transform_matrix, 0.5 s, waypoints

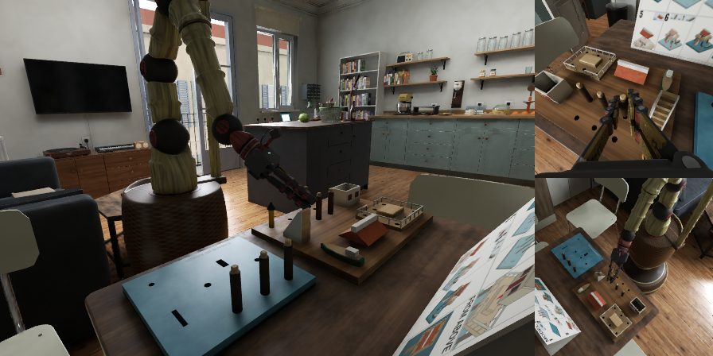R 532 183 839, 64 44 -63, 57 -82 0, 14. Camera 1006 -272 1062, -79 56 -25, 58 81 -3
matrix: 0.518 0.566 0.641 0.532 0.357 -0.825 0.439 0.183 0.777 0.002 -0.629 0.839; gripper: 0.014

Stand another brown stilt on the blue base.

matrix: 0.526 0.548 0.650 0.554 0.347 -0.837 0.424 0.119 0.776 0.003 -0.631 0.888; gripper: 0.009
